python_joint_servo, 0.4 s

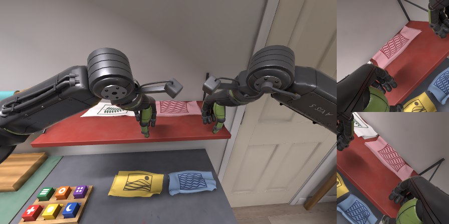R joints 104 50 -66 116 -101 93 -127, 464 -159 405, 6 1 -100, 98 20 6, 33, tips 15 23 124, 21 71 125, 4 71 125, -13 72 121, -28 74 109. L joints 102 25 -66 110 70 -99 67, 462 35 402, 7 -3 -100, -97 21 -7, 33, tips 15 -23 125, 21 -71 126, 4 -71 125, -13 -71 122, -27 -73 109. Torso joints 464. Base. Head -4 28. Camera 123 2 641, 88 -7 -48, -7 -100 1
right.servo_j([1.808, 0.864, -1.159, 2.020, -1.756, 1.624, -2.214])
right.gripper.move(0.033)
right.move_thumb(0.015, 0.023, 0.124)
right.move_index(0.021, 0.071, 0.125)
right.move_middle(0.004, 0.071, 0.125)
right.move_ring(-0.013, 0.072, 0.121)
right.move_little(-0.028, 0.074, 0.109)
left.servo_j([1.783, 0.443, -1.152, 1.918, 1.230, -1.735, 1.170])
left.gripper.move(0.033)
left.move_thumb(0.015, -0.023, 0.125)
left.move_index(0.021, -0.071, 0.126)
left.move_middle(0.004, -0.071, 0.125)
left.move_ring(-0.013, -0.071, 0.122)
left.move_little(-0.027, -0.073, 0.109)
torso.move(0.464)
base.move(0.000, 0.000, 0.000)
head.move(-0.071, 0.489)

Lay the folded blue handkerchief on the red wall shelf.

right.servo_j([1.807, 0.854, -1.164, 2.009, -1.762, 1.623, -2.215])
right.move_ring(-0.013, 0.071, 0.121)
right.move_little(-0.028, 0.073, 0.109)
left.servo_j([1.778, 0.450, -1.152, 1.912, 1.232, -1.731, 1.158])
left.move_index(0.021, -0.071, 0.125)
left.move_ring(-0.012, -0.071, 0.122)
left.move_little(-0.027, -0.074, 0.109)
base.move(-0.056, -0.063, -0.003)
